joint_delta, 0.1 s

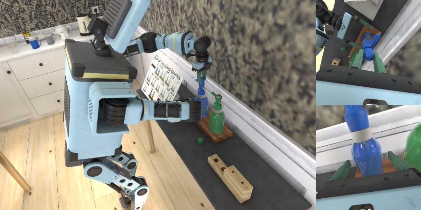R joints 91 8 -123 92 -14 -94 124, 554 -25 114, 99 -2 -13, -2 -100 0, 110. L joints 116 -1 -91 55 94 -92 163, 576 -24 284, 0 0 -100, 96 30 0, 29. Torso joints 451. Base. Camera -20 -923 941, 26 75 -61, 91 -40 -11

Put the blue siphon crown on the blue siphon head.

R503494501456507542509500 L496500498501499502500471 B500500500
